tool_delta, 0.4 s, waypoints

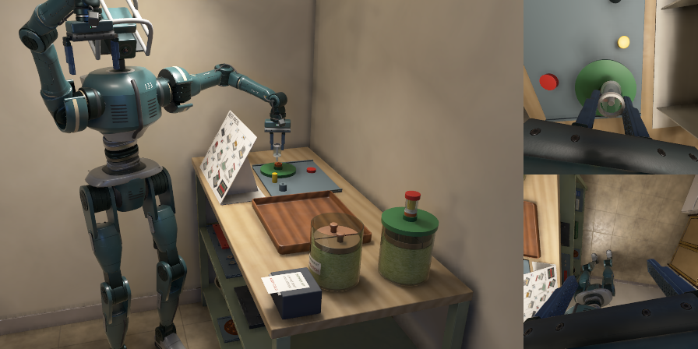R -447 248 1368, 0 100 0, -78 0 -63, 110. L 71 721 2091, 0 100 0, -100 0 6, 35. Base. Camera 1721, 0 38 93, 100 0 0

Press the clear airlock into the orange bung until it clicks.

R500500500 L463506510500500513493 B501500500
